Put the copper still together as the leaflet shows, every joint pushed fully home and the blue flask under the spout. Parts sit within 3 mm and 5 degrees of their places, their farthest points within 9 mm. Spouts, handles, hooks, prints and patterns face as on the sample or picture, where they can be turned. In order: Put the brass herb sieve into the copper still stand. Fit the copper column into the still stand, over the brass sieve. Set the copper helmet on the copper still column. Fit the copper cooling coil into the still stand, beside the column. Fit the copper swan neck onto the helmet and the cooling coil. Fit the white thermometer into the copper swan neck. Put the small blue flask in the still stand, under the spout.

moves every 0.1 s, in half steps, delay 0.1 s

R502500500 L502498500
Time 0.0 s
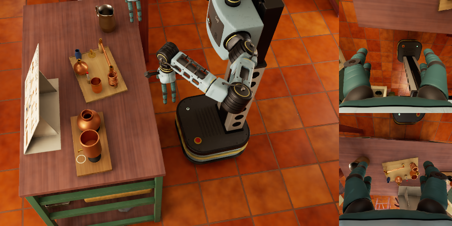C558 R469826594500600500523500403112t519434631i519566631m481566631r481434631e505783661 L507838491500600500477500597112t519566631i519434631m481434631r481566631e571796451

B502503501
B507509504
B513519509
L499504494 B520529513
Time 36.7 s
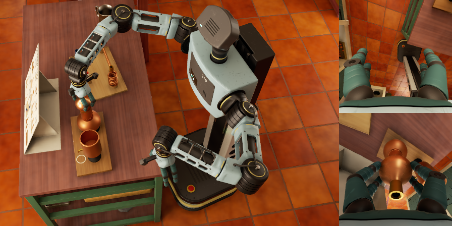C558 R419859485499600498569499427056t519465630i519537631m481537631r481464631e461799551 L505838400500600500458500591112t519566631i519434631m481434631r481566631e576796374

R497542504i502450477m502451478r501550477
R497540504
hold
hold
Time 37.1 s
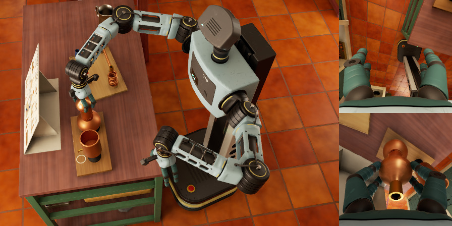C558 R419861485498600498568499427056t519465630i519537631m481536631r481464631e460800551 L505838400500600500458500591112t519566631i519434631m481434631r481566631e575796374

hold
R499514504500500500500t500517497i500472494m500473494r500528494
R502502502t500500501i500500501m500499500r500499500
R502498502t500498500i500502500m500502500r500498500
Rt500496500i500504500m500504500r500496500
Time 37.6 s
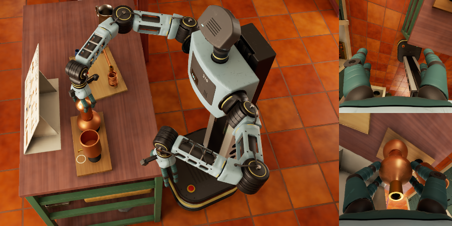C558 R419861485498600498569500427058t519464630i519538631m481538631r481463631e460800551 L505838400500600500458500591112t519566631i519434631m481434631r481566631e575796374

Rt500490500i500509500m500509500r500490500
Rt499487500i500512500m500512500r500488500
Rt499491501i500508500m500508500r500492500
Rt500497501i500503500m500503500
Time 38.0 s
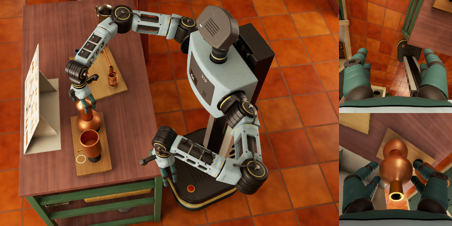C558 R418861485498600498569499427076t519454631i519546631m481546631r481455631e460800552 L504838400500600500458500591112t519566631i519434631m481434631r481566631e576796374

hold
Rt500501500
R502486502t500511500i500488500m500489500r500512500e503488496
R502462502
R503428505t500511500i500488500m500489500r500512500
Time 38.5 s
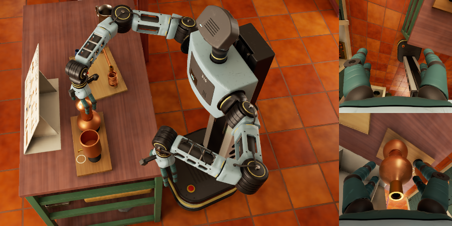C558 R419860485498600498568499427078t519453631i519547631m481547631r481453631e461800552 L505838400500600500458500591112t519566631i519434631m481434631r481566631e576796374

R505400509t500510500i500489500m500489500r500510500
R515404533498498502500t500508499i500487499m500488499r500513499
R526432572495494505500t500504500i500496500m500496500r500504500
R539472606495492507500t500509498i500487497m500487497r500513497
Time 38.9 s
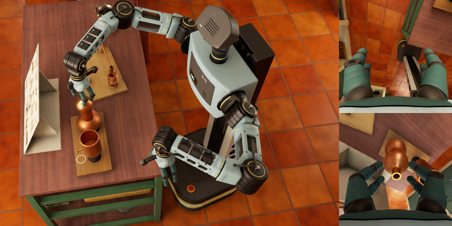C558 R419847487498600497569499427049t519467631i519532631m481533631r481468631e462794553 L505838400500600500458500591112t519566631i519434631m481434631r481566631e576796374

R543504627493490507500t500501500i500501500m500501500r500498500
R546524634493490507500t500499500m500502500
R548534634493488507500
R548538632493488505500i500503501
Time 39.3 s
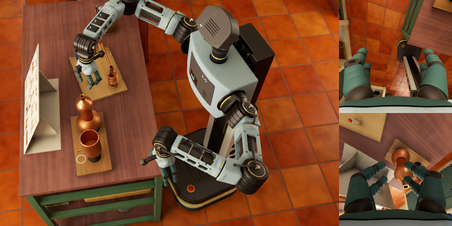C558 R425845505493600493572500431041t519471631i519528630m481529631r481472631e467795575 L505838401500600500458500591112t519566631i519434631m481434631r481566631e576796374

R548540632493488505500
R549546630493490505500
R547554628493490507500
R543566617493490505500
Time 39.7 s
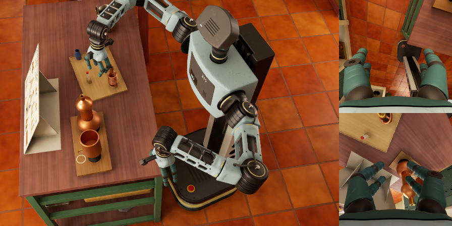C558 R432851526490599488576500436045t519469631i519531631m481531631r481469631e480803597 L505838400500600500458500591112t519566631i519434631m481434631r481566631e576796374

R538580600495492505500
R528584574
R520580546
R512560524500498500500
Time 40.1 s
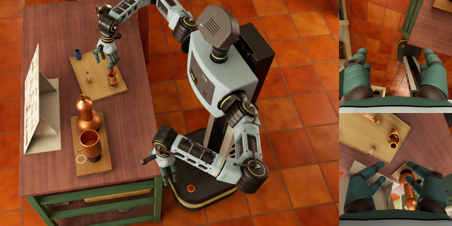C558 R438863544487598483579500439046t519469631i519531631m481531631r481469631e497813610 L505838401500600500458500591112t519566631i519434631m481434631r481566631e575796374

R507534509
R504514503
hold
hold
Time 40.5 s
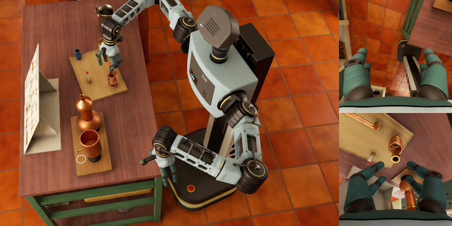C558 R440871546487598483580500440046t519469631i519531631m481531631r481469631e500814611 L504838401500600500458500591112t519566631i519434631m481434631r481566631e575796374

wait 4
R502498498
hold
hold
hold
R502518500t500505500i500495500m500495500r500505500
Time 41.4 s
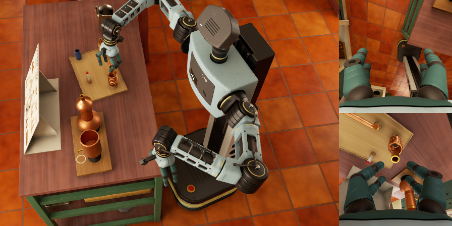C558 R440871546487598483580500440046t519469631i519531631m481531631r481469631e500814611 L505838401500600500458500591112t519566631i519434631m481434631r481566631e575796374

R500536500
R502544500502500498500i500495500r500505500
R502538500t500504500i500494500m500495500r500505500
R502524500t500504500r500505500
